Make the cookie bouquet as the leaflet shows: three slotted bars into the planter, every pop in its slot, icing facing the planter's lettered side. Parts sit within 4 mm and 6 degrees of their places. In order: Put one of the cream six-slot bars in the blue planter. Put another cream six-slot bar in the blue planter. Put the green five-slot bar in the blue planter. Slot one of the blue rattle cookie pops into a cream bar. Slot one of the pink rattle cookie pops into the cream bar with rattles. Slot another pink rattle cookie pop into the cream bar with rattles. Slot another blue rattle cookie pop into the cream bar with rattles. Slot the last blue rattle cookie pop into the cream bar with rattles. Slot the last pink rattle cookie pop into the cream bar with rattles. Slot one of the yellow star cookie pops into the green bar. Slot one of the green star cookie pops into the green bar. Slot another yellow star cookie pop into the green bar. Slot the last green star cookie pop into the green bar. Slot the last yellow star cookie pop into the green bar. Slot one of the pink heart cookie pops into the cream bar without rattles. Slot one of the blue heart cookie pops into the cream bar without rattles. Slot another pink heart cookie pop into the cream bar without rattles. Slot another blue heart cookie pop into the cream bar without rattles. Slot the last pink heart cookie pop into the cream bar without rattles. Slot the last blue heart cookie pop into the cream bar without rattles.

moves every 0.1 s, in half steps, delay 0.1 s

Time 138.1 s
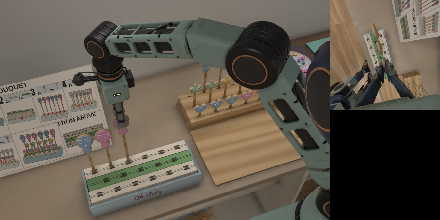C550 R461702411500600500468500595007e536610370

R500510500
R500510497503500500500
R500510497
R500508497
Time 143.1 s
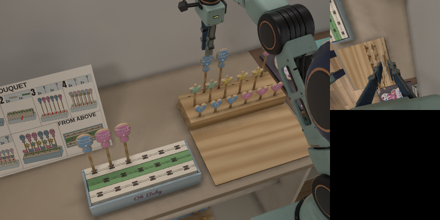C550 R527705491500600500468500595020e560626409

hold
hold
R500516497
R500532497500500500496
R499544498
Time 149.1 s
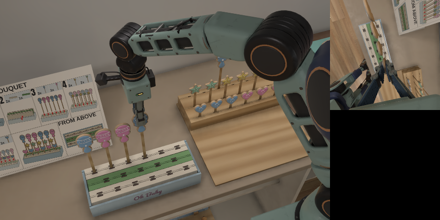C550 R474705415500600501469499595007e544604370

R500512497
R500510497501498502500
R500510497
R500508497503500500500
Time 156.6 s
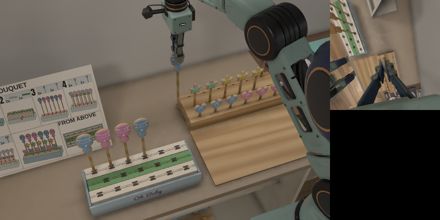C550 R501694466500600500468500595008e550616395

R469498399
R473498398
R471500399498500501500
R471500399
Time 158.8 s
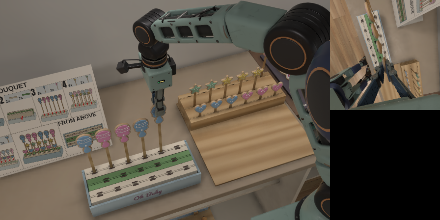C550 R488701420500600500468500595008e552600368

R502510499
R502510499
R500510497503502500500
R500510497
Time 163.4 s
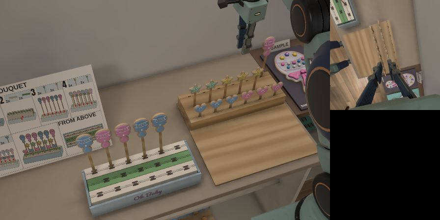C550 R558698485500600500468500595021e571611399

R579506577
R581508576
R577508574
R557520557
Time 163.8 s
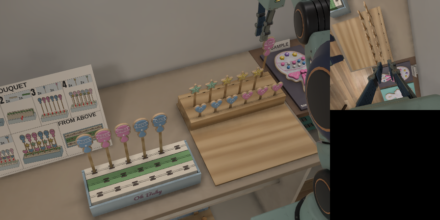C550 R573699499500600500468500595021e579626414

R534530535
R513526515
R503516503
R498508501
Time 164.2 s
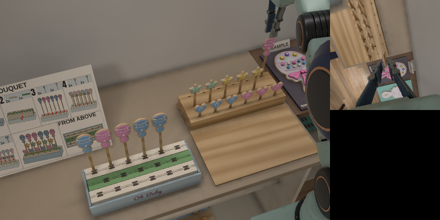C550 R584704510499600500468500595021e584639422

R498502501
hold
hold
R499516498
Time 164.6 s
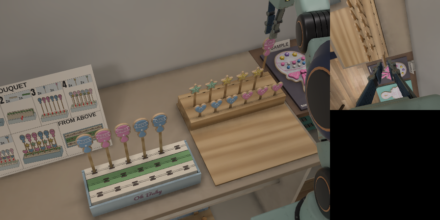C550 R584705510500600501468499595021e584638422

R499532498500500500496
R499544498
R500548500500500500492
R500538500
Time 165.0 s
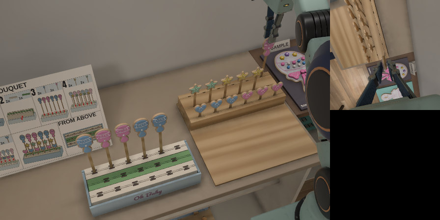C550 R584710510500600501468499595019e584638421

R500522500
hold
hold
R500500500
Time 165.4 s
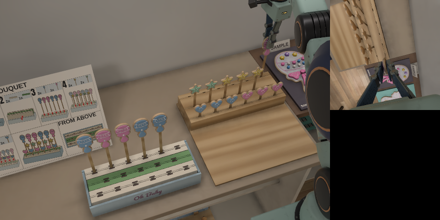C550 R584717510500600500468500595013e583639422

R500500500500500500494
R500500500
R500502500
hold
hold
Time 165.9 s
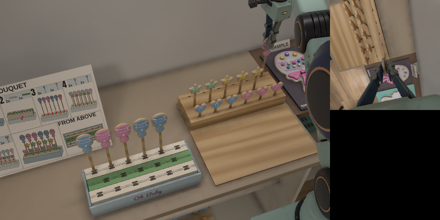C550 R584717510500600500468499595013e583639422

hold
hold
hold
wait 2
R500484500
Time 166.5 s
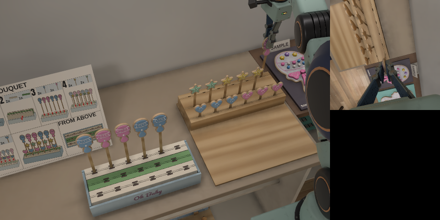C550 R584717510500600500468500595008e583639422

R500466500
R500444500
R497430500
R485430494
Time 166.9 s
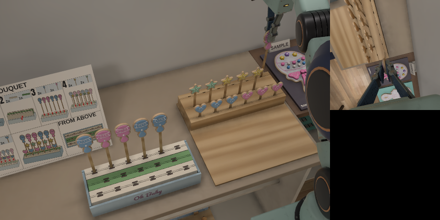C550 R584708510500600501468499595008e584638421

R467440485
R437460474
R415484463
R403496458
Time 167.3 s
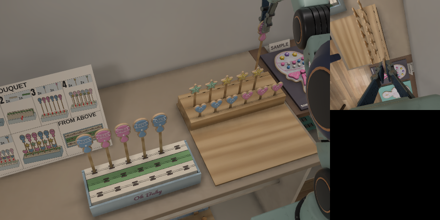C550 R574697505500600501468499595008e580633418

R403498458
R403496458e449470467
R402496459
R402498459
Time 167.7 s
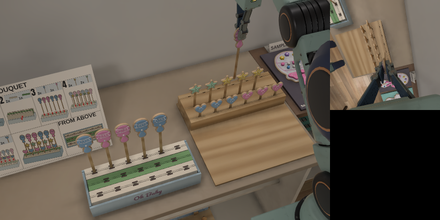C550 R552696496500600500468500595008e570623410

R404498459
R404496459
R402498459
R402498459
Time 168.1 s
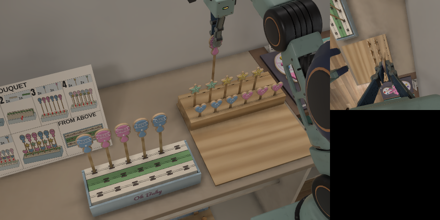C550 R531696487500600500468500595008e560620404

R400496458
R408496451
R416498439
R436498423
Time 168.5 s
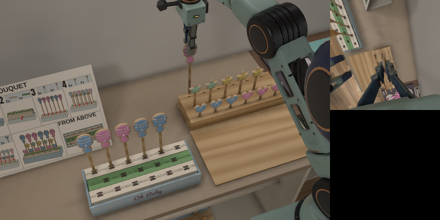C550 R510695476500600500468500595008e552620399

R455500408
R476498398e503440425
R490498394e513440422
R496498394
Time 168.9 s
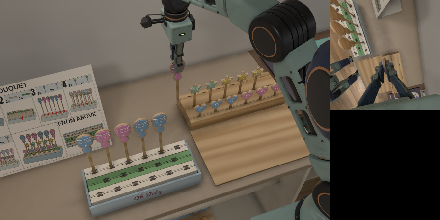C550 R501695456500600501468499595008e550610386

R498500393498500501500
R496500394
R497502402
R498514429
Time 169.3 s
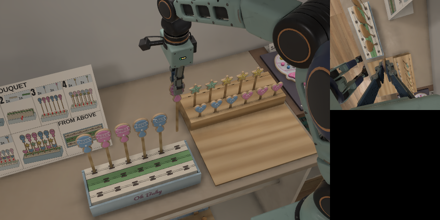C550 R501695432499600501468499595008e556599371

R498526460
R497526484
R499516496
R502508499
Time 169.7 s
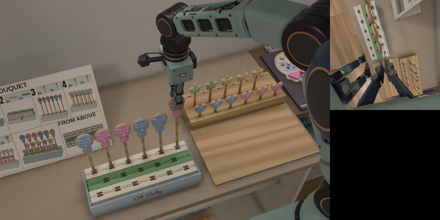C550 R501700424500600500468499595008e558596366

R500504500
hold
hold
hold
hold
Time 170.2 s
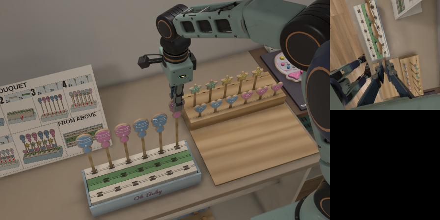C550 R501701424500600500468500595008e557596366

R500502500
R500506500
R500508500
R500508500
R500510500
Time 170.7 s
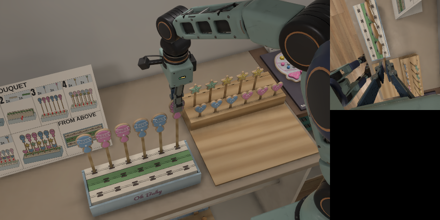C550 R501702424500600500468500595008e557597366

R500510500
R500510500502500499500
R499510498
R500510497
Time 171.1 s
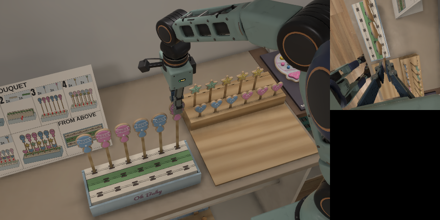C550 R500704424500600501468499595008e557597367

R500510497501500502500
R500510497
R500510497
R500510497503500500500
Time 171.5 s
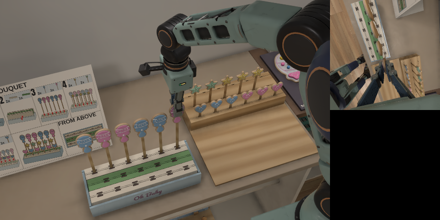C550 R501706424500600501468499595008e556597367

R500510497
R500510497
R502510499
R502510499
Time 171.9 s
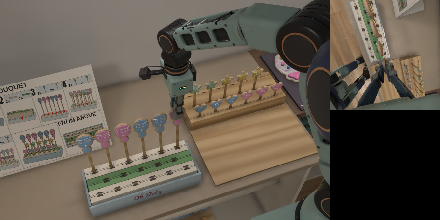C550 R501709423499600503469497595008e556597367

R502510499
hold
R500502500
hold
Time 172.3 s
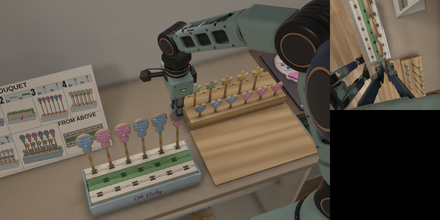C550 R501710423499600503468497595008e556597367

hold
R500500500500500500510
hold
hold
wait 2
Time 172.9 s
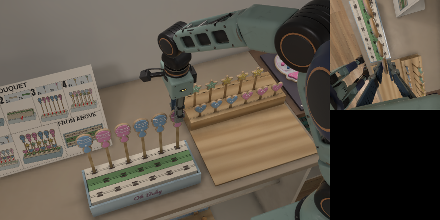C550 R501710423499600503468497595018e556597367

hold
R500486500
R500468497
R500448497
R501436502
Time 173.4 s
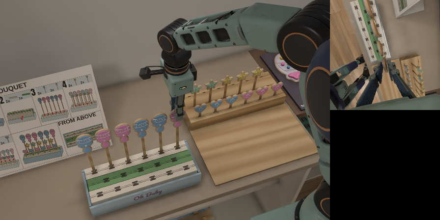C550 R501707423499600502469497595018e557597366

R513438515
R525452534
R543476558
R556496578
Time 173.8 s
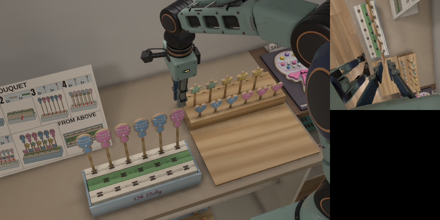C550 R504694426499600503468497595018e561594364

R566514586
R566526586e493518539
R559534581
R559544578499500498503
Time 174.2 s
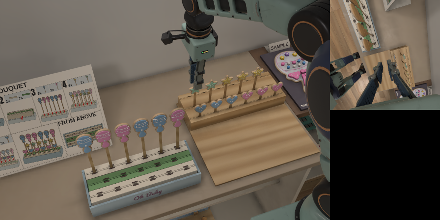C550 R517696444499600502468498595018e561597372

R560548580
R559548578
R558548577
R558548577500500500500
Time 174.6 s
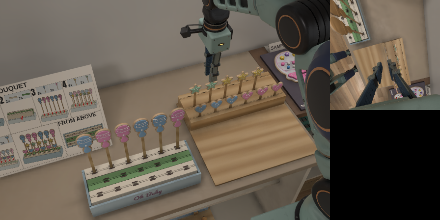C550 R530706462500600501468499595021e560604385

R556548578
R554548575
R541550557502500499500
R526548535
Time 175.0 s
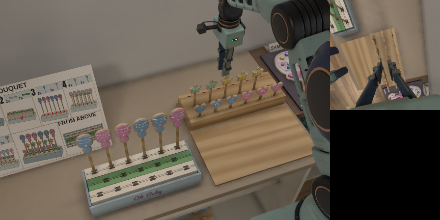C550 R542717479499600500468500595021e562614399

R511534517
R503518503
R499508498
R499504498
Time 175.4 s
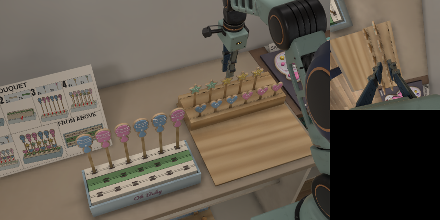C550 R546725484500600500468500595021e563619405

hold
hold
hold
R500512500
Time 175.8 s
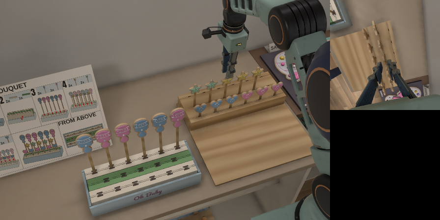C550 R546725483500600501468499595021e563619404

R500526500500500500496
R500536500
R500538500500500500495
R500528500
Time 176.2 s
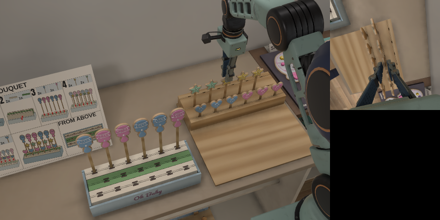C550 R546730483500600500468500595017e562621406

R500514500
R500506500
hold
hold
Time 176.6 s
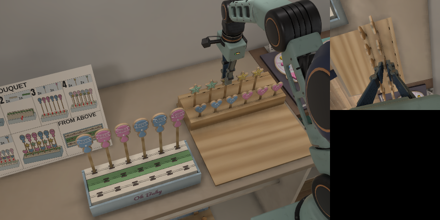C550 R546735483500600500468500595013e562623407

R500500500500500500494
hold
hold
R500502500
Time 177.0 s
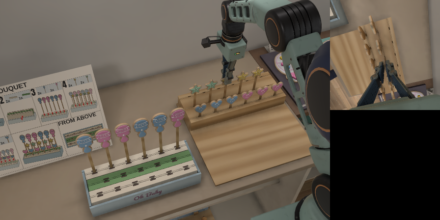C550 R545735483500600500468500595008e562623407

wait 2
R502486499
R502468499
R500444500e499480483
R498428501
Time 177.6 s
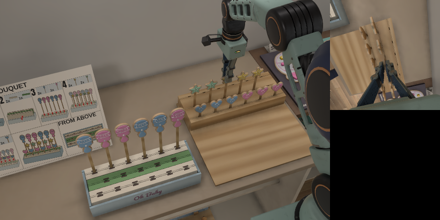C550 R546731483500600500468500595008e562621406

R499414498
R498406491
R490412469
R480428444
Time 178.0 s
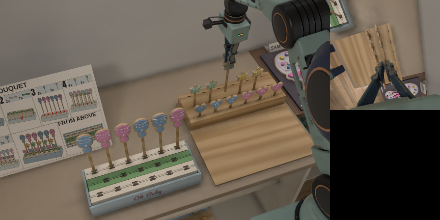C550 R546713482500600501468499595008e564615400

R475458419
R471486405
R467500400
R464506400
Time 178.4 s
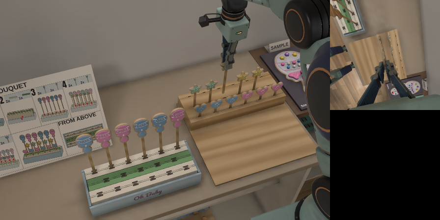C550 R540703466500600501468499595008e565603386

R460510401
R458512402
R460514404
R458514402
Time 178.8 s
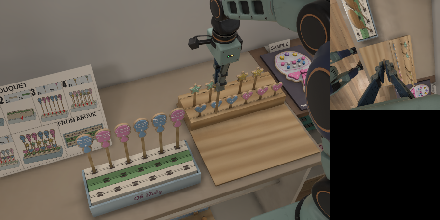C550 R532705445500600501468499595008e566596372

R455514405498498501500
R448514408
R441512416
R431512422
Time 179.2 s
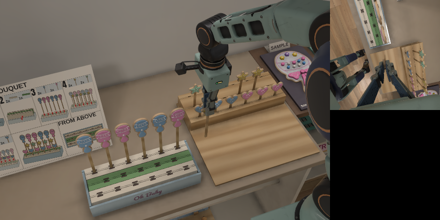C550 R522708423500600501468499595008e568592363

R421510435
R411508446e459510495
R405508457
R401506465
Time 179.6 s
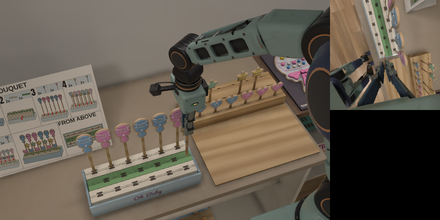C550 R505710408500600501468499595008e562593360

R399506469
R401506470
R399506469
R398504470
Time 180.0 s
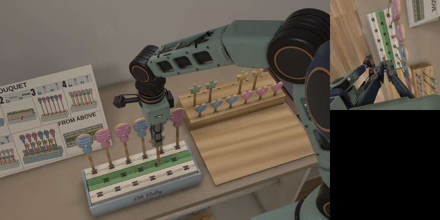C550 R483712401501600500468500595008e549599362

R396504474
R398504480
R399504490501502502500
R405506498
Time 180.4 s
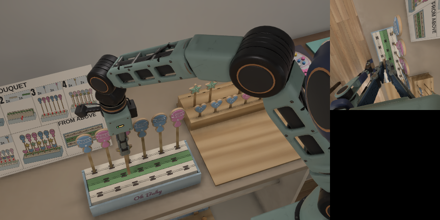C550 R461712395501600500467500595008e535608363

R429516502e450548502
R458526503e469532500
R481524502e486518501
R496516501500500503500
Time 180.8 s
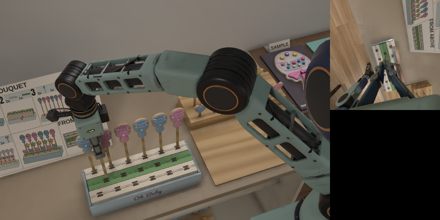C550 R445716394501600500468500595008e523620364

R500508500
hold
hold
hold
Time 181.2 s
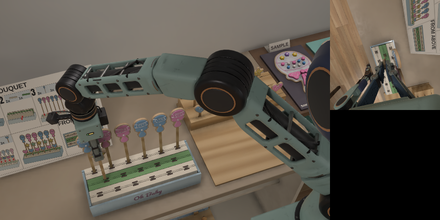C550 R444718395500600500468500595008e522620365

hold
R502504499
R504506499
R503508497
R502508499
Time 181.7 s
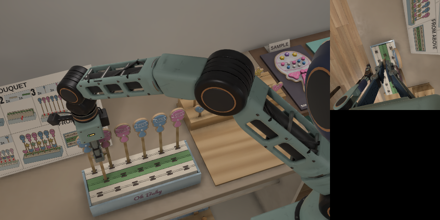C550 R445719394500600500468500595008e522620365

R500510500
R500510500
R500510500
R500512500
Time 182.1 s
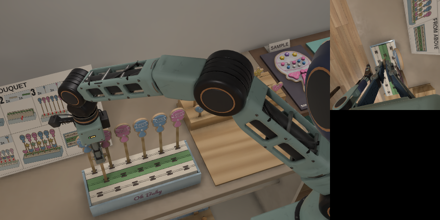C550 R445721394500600500468500595008e522621365

R502512499501500502500
R502510499
R500508497
R499510498503500500500
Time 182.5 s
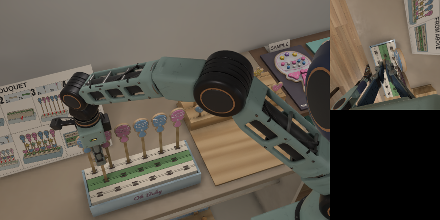C550 R445723394499600501468499595008e522621364

R500512497
R500512497
R502510499
R500510500501500502500
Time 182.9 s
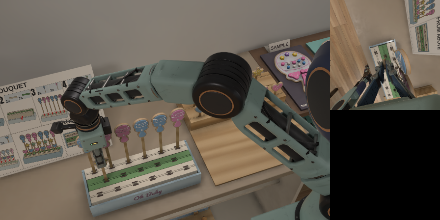C550 R445726394499600502468498595008e521621364

R500510500
R500508500
R500506500
hold
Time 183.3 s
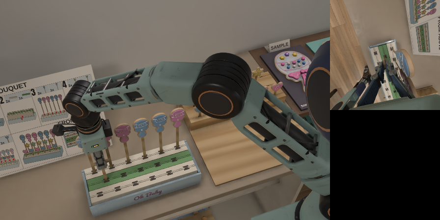C550 R445728394499600503468497595008e521621364

hold
R500500500500500500507
hold
hold
hold
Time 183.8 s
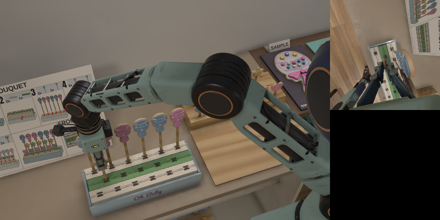C550 R445728394499600503468497595015e521622364

hold
hold
R502490499
R500478497
R500462497
